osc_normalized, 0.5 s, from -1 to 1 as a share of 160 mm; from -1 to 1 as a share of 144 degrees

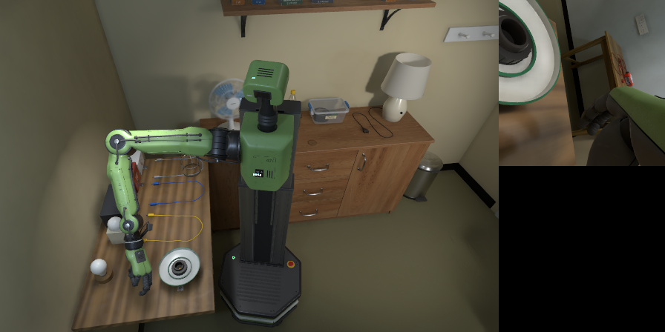R 450 -421 83, 37 -34 -86, 62 78 -4, 72, tips 15 3 125, 24 90 125, 6 90 125, -10 40 66. Base. Camera 886 45 1120, -72 -9 -68, -13 99 0

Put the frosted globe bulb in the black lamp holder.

[-0.128, -0.473, 0.094, -0.073, -0.067, -0.246, -0.50, 0.000, 0.000, 0.000, 0.000, 0.000, 0.000, 0.000, 0.000, 0.000, 0.000, 0.000, 0.000, 0.000, 0.000, 0.000]
